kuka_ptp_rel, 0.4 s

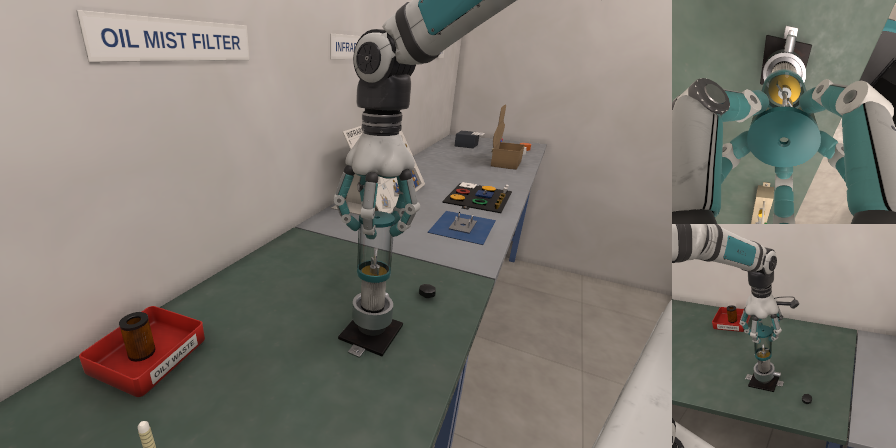R joints -5 12 109 0 60 -150, 537 41 227, 0 0 -100, -90 43 0, 52, tips 0 -34 146, 33 -11 146, 20 28 146, -20 27 145, -32 -10 146. Torso joints 647. Base. Camera 152 486 483, 67 -62 -40, -67 -74 1

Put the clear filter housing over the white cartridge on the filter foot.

PTP_REL {A1 0.10, A2 0.74, A3 0.88, A4 0.01, A5 -1.59, A6 -0.11}
GRIP(37.4)
